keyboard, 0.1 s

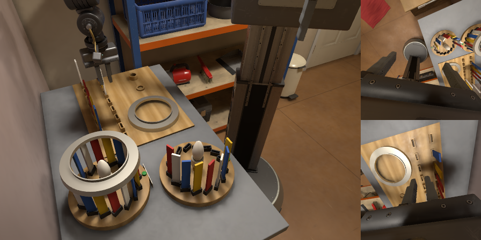R -260 519 764, 1 100 0, -89 1 -45, 20. L 288 213 461, 0 100 0, -99 0 14, 110. Base. Camera 759, 0 68 73, 100 0 0

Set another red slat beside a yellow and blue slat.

R> a22 f7 w12
